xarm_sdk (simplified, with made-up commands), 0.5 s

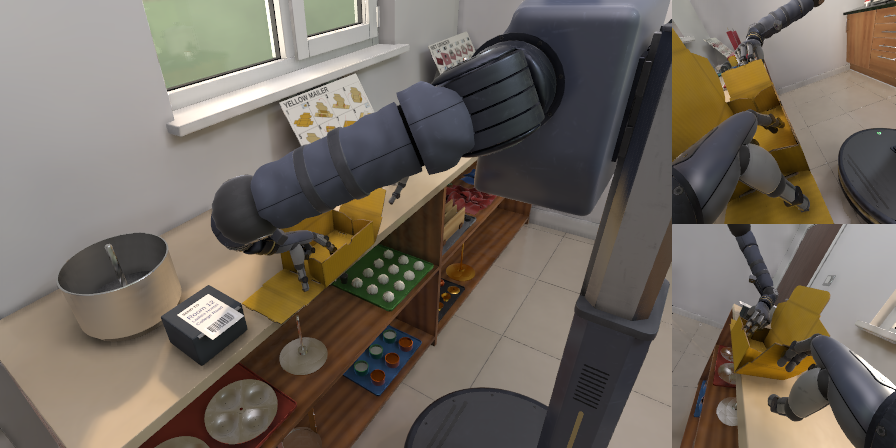R 472 -168 864, 7 58 -81, 36 74 57, 42, tips 15 19 124, 24 75 126, 6 76 126, -10 41 66, -21 39 59. L 456 132 816, -37 -22 -90, -5 98 -21, 96, tips 15 12 123, 24 -106 124, 6 -106 125, -9 -41 68, -22 -38 60. Base. Camera -120 715 1433, 56 -64 -52, -78 -62 -8
right.set_servo_cartesian([471.9, -168.1, 864.1, 145.0, -9.0, 160.6])
right.set_gripper_position(372)
right.move_thumb(14.9, 18.5, 124.3)
right.move_index(23.6, 75.2, 125.5)
right.move_middle(5.9, 75.9, 125.7)
right.move_ring(-9.8, 40.6, 65.7)
right.move_little(-21.4, 39.2, 59.2)
left.set_servo_cartesian([456.0, 131.9, 815.8, -166.8, -21.9, 178.1])
left.set_gripper_position(850)
left.move_thumb(14.8, 12.2, 123.0)
left.move_index(23.9, -105.9, 124.1)
left.move_middle(6.2, -106.5, 125.4)
left.move_ring(-9.2, -41.1, 68.1)
left.move_little(-22.4, -38.5, 59.6)
base.move(0.0, 0.0, 0.0)

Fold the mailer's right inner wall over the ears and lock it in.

right.set_servo_cartesian([506.7, -171.5, 907.3, 152.9, -1.0, 170.6])
right.set_gripper_position(370)
right.move_thumb(15.1, 18.4, 124.9)
right.move_index(23.5, 75.0, 125.5)
right.move_middle(6.1, 75.7, 125.6)
right.move_ring(-9.8, 40.7, 65.5)
right.move_little(-21.0, 39.3, 58.9)
left.set_servo_cartesian([450.1, 135.6, 805.2, -167.1, -23.7, 178.2])
left.move_thumb(14.8, 12.5, 122.5)
left.move_index(23.8, -105.6, 124.2)
left.move_middle(6.6, -106.3, 124.8)
left.move_ring(-9.5, -38.3, 67.4)
left.move_little(-24.2, -37.9, 59.7)
